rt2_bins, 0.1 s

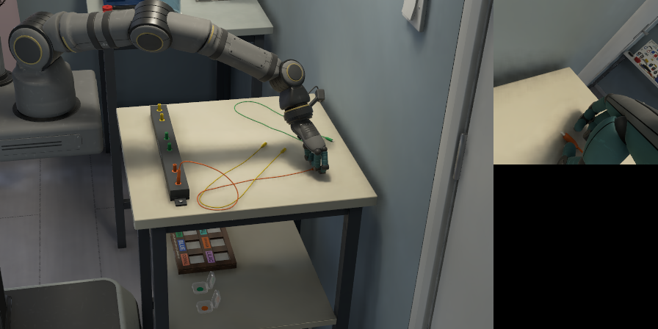R 633 -222 2, 10 2 -99, 20 -98 0, 10, tips 14 23 91, 15 55 92, 5 36 62. Base. Camera 140 -1699 965, 19 83 -52, 98 -21 3

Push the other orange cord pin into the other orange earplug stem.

0 128 128 127 128 128 128 225 128 128 128 128 128 128 128 128 128 128 128 128
